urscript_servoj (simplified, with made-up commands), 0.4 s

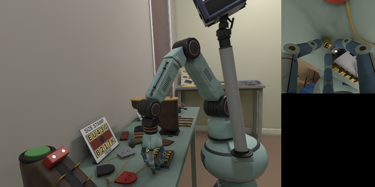R joints -52 23 110 -9 44 140, 274 358 40, 0 -1 -100, 14 -99 1, 29, tips 0 -22 146, 19 11 146, -20 12 146. Torso joints 276. Base. Camera 89 1107 485, 27 -95 -17, -96 -26 -8
servoj([-0.9010, 0.3929, 1.9158, -0.1630, 0.7617, 2.4509])
rq_move(203)
set_thumb([0.000, -0.022, 0.146])
set_index([0.019, 0.011, 0.146])
set_middle([-0.020, 0.012, 0.146])
set_torso([0.276])
set_base([0.000, 0.000, 0.0000])

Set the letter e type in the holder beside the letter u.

servoj([-0.8986, 0.4139, 1.9237, -0.1682, 0.7320, 2.4485])
rq_move(224)
set_thumb([0.000, -0.016, 0.146])
set_index([0.015, 0.008, 0.146])
set_middle([-0.015, 0.009, 0.146])
set_base([0.000, 0.000, -0.0001])
